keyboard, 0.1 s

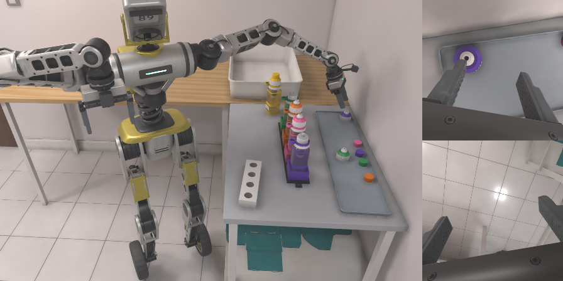R -292 538 843, 0 100 0, 92 0 40, 110. L 578 792 1394, 41 89 -20, -45 0 -89, 64. Base. Camera 903, -1 58 81, 100 2 0

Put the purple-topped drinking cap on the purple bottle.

L> d10 f7 w8 q7 l1
